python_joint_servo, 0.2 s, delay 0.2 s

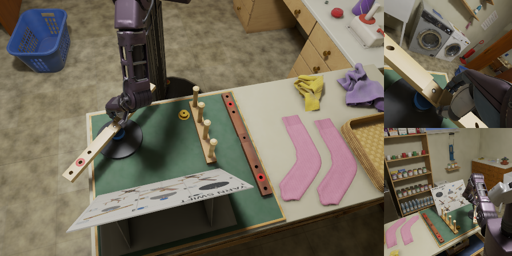R joints 11 118 -91 86 124 -61 150, -18 -601 947, -3 -2 -100, -96 29 2, 30, tips 13 14 104, 17 57 105, 3 57 105, -10 57 103, -24 53 92. Torso joints 700. Base. Camera 292 -1010 1678, -6 51 -86, 98 19 4
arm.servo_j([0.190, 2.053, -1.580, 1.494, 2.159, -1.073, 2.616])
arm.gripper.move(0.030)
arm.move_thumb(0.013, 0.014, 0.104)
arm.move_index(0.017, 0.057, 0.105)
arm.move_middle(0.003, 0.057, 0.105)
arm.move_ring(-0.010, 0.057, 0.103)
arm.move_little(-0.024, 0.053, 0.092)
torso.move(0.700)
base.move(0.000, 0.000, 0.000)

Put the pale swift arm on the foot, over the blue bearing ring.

arm.servo_j([0.186, 1.996, -1.593, 1.469, 2.151, -1.041, 2.639])
arm.gripper.move(0.016)
arm.move_thumb(0.013, 0.043, 0.095)
arm.move_index(0.017, 0.041, 0.100)
arm.move_middle(0.004, 0.049, 0.102)
arm.move_ring(-0.010, 0.051, 0.101)
arm.move_little(-0.023, 0.053, 0.092)
